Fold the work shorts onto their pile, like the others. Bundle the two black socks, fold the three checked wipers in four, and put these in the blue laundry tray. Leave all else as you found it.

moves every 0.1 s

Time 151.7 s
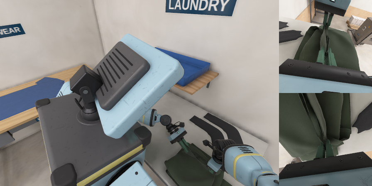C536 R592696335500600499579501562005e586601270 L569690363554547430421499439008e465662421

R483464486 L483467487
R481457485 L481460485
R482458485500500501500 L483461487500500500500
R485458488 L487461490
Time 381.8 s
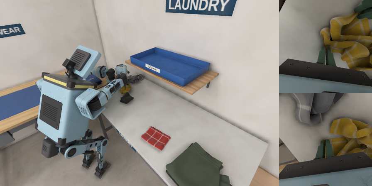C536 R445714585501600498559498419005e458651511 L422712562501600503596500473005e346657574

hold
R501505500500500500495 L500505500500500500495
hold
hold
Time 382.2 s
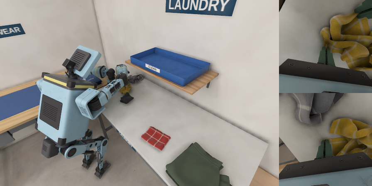C536 R445714585501600499559498419002e459651511 L422712562501600503596500473002e346657574

hold
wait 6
R497500494501503501500 L488501496499507500500
R494495489502506501500 L477496491499514500500
R493489487503506501500 L473491490500516499500
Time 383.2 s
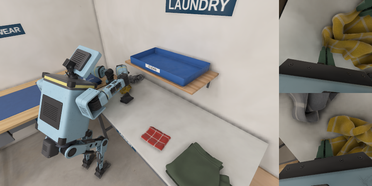C536 R444714583501600501555500417002e462650508 L417712561501600502593499464002e342657577

R493486486503506501500 L474487491500517499500
R494485486503507501500 L476486493499517499500
R494486487503507501500 L478486495499516499500
R494485487502508501500 L479485497500516500500
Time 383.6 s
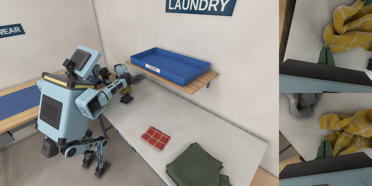C536 R441707577500600506547505412002e469645502 L407706558504600501581497442002e331655581

R494484486501509502500 L480485498501517500500
R494483486500510502500 L482485499501517500500e484488504
R494484486500511502500 L482484500501517500500e483490504
R494484487500511502500 L481483501501517499500e483491503
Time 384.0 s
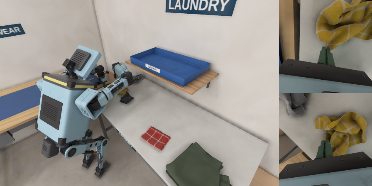C536 R438700571499600508533508406002e472641498 L399698557505600502564498423002e324651583

R495483487500511502500 L481483502501517499500
R494482486500511502500 L482481503502517500500
R495481486499511502500 L483481504502517500500
R496479487499511502500 L485480505501516500500
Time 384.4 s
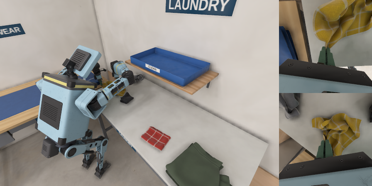C536 R435692565497600509516509402002e475637494 L390690559507600503541500409002e316647584

R496478487500511501500 L486478506501516499500
R496477487500511501500 L488476507501517499500
R497474487500511502500 L490474509502517500500
R499470488501512502500 L492470511503516499500
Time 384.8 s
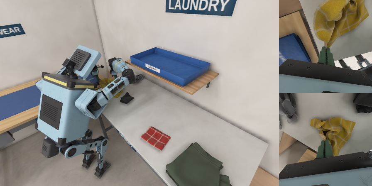C536 R433681560497599510499510400002e476631490 L385680562509600503517501401002e310643585

R500466488502512502500 L493466513503516499500
R500461487502512502500 L495461515504516499500e490473495
R501457486502512502500e500477485 L497457516504516499500e491467493
R501455487502512502500e498476485 L498454516504516498500e493467491
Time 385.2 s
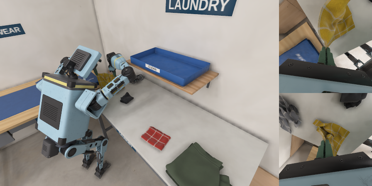C536 R434664554496599514480513403002e477623484 L383663569512599506493507400002e306633583

R502454488502512501500 L498454515504516498500e495469490
R503455490502511501500 L499455512504515499500e500475491
R503455491502510501500 L500456510504514499500e505480492
R503456492502509501500 L500458508504512500500e507482492
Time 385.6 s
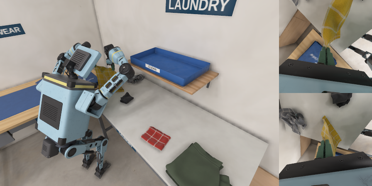C536 R434646550497598517465515407002e475613478 L382645573515599508473512404002e305622579

R502456493501509501500 L500459507504511500500e509483492
R503455494501509501500 L500458506504511500500e510480490
R503459494501508501500 L500462505503510500500
R502475496501505500500 L500476502502507500500
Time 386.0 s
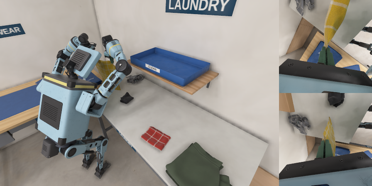C536 R436625547498598520452516414002e470605476 L382625577517598510456517412002e309614575

hold
R500500501
hold
R500500500 L500500500
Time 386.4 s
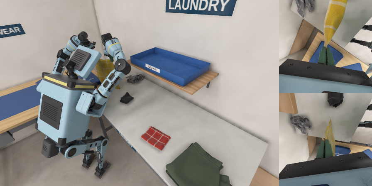C536 R436623547499598520450517415002e469604476 L382623577517598510453518413002e310613574

hold
hold
hold
hold
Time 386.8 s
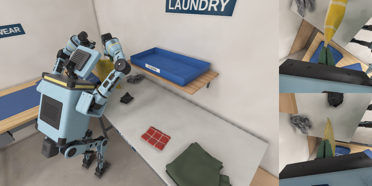C536 R436623547499598520451517415002e469604476 L382623577517598510453518413002e310613574

hold
hold
hold
hold
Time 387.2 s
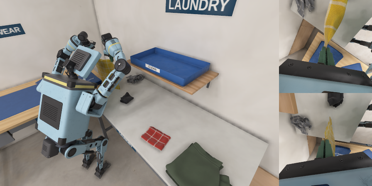C536 R436623547499598520451517415002e469604476 L382623577517598511454518413002e310613574

hold
hold
hold
hold
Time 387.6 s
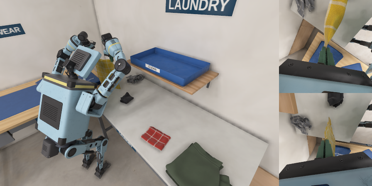C536 R436623547499598520451517415002e469604476 L382623577517598510454518413002e310613574

hold
hold
hold
hold
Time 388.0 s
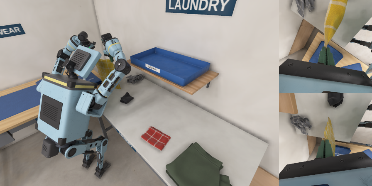C536 R436623547499598520451517415002e469604476 L382623577517598510454518413002e310613574

hold
hold
hold
hold
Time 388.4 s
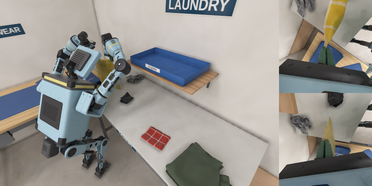C536 R436623547499598520451517415002e469604476 L382623577517598510454518413002e310613574

hold
hold
hold
hold
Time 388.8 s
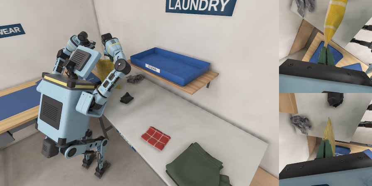C536 R436623547499598520451517415002e469604476 L382623577517598510454518413002e310613574

hold
hold
hold
hold
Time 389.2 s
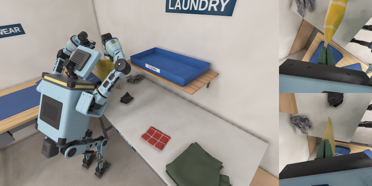C536 R436623547499598520451517415002e469604476 L382623577517598510454518413002e310613574

hold
hold
hold
R502490499 L499490501
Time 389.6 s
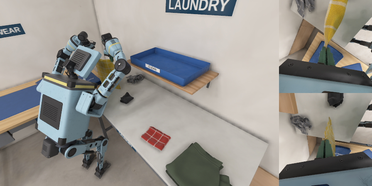C536 R436623547499598520451517415002e469604476 L382623577517598510454518413002e310613574

R504482498 L498481501
R502486498 L499485500
L499495500500500500500
hold
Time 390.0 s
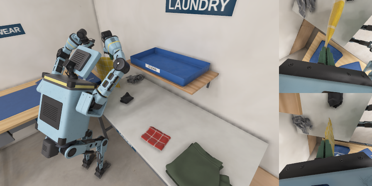C536 R437618546499598520451517415002e468602476 L381617577517598510454517413002e311610572

R501500500 L500501501
hold
hold
hold
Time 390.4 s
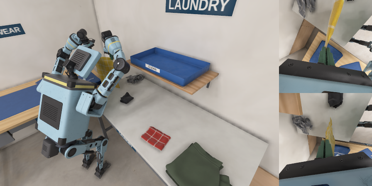C536 R437618546499598520450517415002e468602476 L382618577517598510454517413002e311611573

hold
hold
B499499499
B497496497
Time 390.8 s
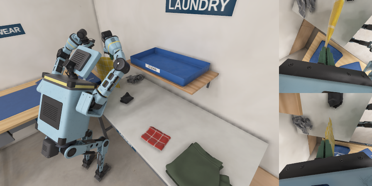C536 R437618546499598520450517415002e468602475 L382618577517598510454517413002e311611572

B494492494
B491488491
B487484488
B484480485
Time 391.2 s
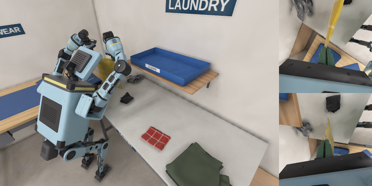C536 R443618536500598520448517416002e471602466 L388618569518598509451517415002e317611568

B481477481
B479474479
B477471477
B475469475
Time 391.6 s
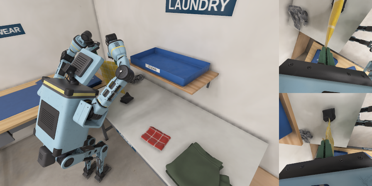C536 R452618518501598520443517420002e477602445 L400618554518598508446517418002e329611556

B473467473
B471465472
B470464472
B470463471
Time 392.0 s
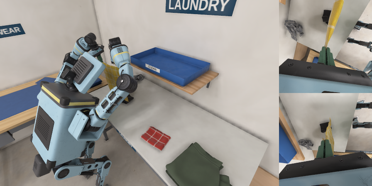C536 R466618487503598520436517425002e482602416 L417618528519598507438517423002e345611539

B470463471
B471464471
B471465472
B472466472
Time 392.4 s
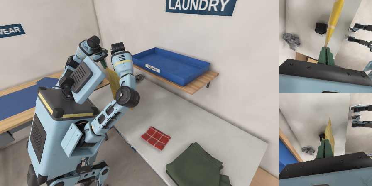C536 R475618457504598520429517431002e486602385 L430618502519598505432517429002e359611519

B474467474
B476470476
B478473478
B480475480
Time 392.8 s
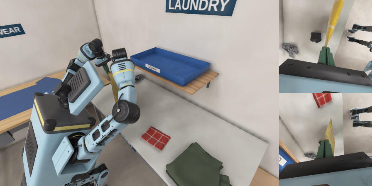C536 R481618432506598519424517437002e486602359 L440618481520598504427517434002e371611502

B483478483
B486482486
B489487489
B492491493
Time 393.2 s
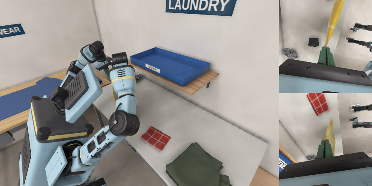C536 R484618418507598519422517440002e486602343 L444617468520598503424517437002e377611492

B496495496
R500500501
hold
hold
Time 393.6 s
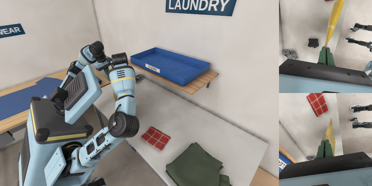C536 R484618417507598519422517440002e485602340 L444618467520598503424517437002e377611490

hold
hold
hold
hold
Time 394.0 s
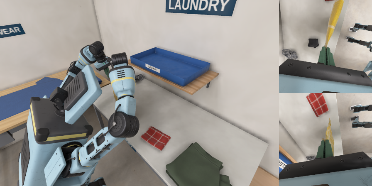C536 R484618417507598519422517440002e485602340 L444618467520598503424517437002e377611490

hold
hold
hold
hold
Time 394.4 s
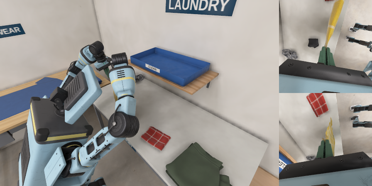C536 R484618417507598519422517440002e485602340 L444618467520598503424517437002e377611490

hold
hold
hold
hold
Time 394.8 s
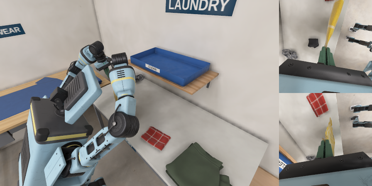C536 R484618417507598519422517440002e485602340 L444618467520598503424517437002e377611490

hold
hold
hold
hold
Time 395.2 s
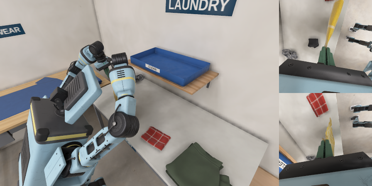C536 R484618417507598519422517440002e485602340 L444618467520598503424517437002e377611490

hold
hold
hold
hold
R500511499 L498510500
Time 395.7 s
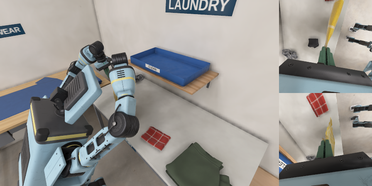C536 R484618417507598519422517440002e485602340 L444618467520598503424517437002e377611490

R500522498 L497520500
R501527498 L496523500
R501525497 L496521500
R500515498 L498513500
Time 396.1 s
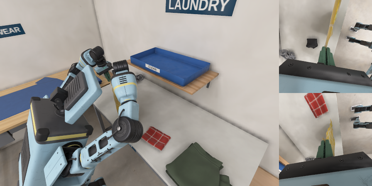C536 R484628416507598519422517440002e489607337 L443627467520598503424518437002e375616495

hold
hold
hold
hold
